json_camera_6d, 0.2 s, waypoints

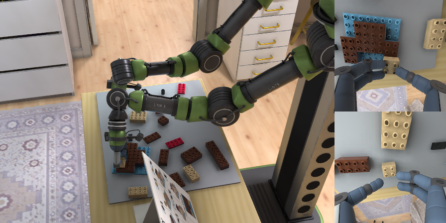R -200 -11 1688, -15 78 61, 13 63 -77, 24, tips 0 -21 129, 12 19 130, -12 20 131. L -164 170 1481, 0 73 68, -5 68 -73, 18, tips 0 18 130, 12 -17 130, -12 -17 131. Base. Camera 1200, 0 -73 -68
{"right": {"position": [-0.200, -0.011, 1.688], "rotation": [0.981, 0.035, 0.191, 0.128, 0.626, -0.769], "gripper": 0.024, "thumb": [0.000, -0.021, 0.129], "index": [0.012, 0.019, 0.130], "middle": [-0.012, 0.020, 0.131]}, "left": {"position": [-0.164, 0.170, 1.481], "rotation": [0.999, 0.034, -0.038, -0.051, 0.682, -0.729], "gripper": 0.018, "thumb": [0.000, 0.018, 0.130], "index": [0.012, -0.017, 0.130], "middle": [-0.012, -0.017, 0.131]}, "base": [0.000, 0.000, 0.000]}

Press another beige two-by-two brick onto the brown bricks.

{"right": {"position": [-0.200, 0.000, 1.699], "rotation": [0.990, -0.095, 0.107, 0.143, 0.669, -0.729], "gripper": 0.023, "thumb": [0.000, -0.020, 0.130], "index": [0.012, 0.019, 0.130], "middle": [-0.012, 0.020, 0.131]}, "left": {"position": [-0.164, 0.169, 1.481], "rotation": [0.999, 0.040, -0.030, -0.049, 0.682, -0.730], "gripper": 0.003, "thumb": [0.000, 0.005, 0.122], "index": [0.012, -0.008, 0.126], "middle": [-0.012, -0.007, 0.126]}, "base": [0.000, 0.000, 0.000]}
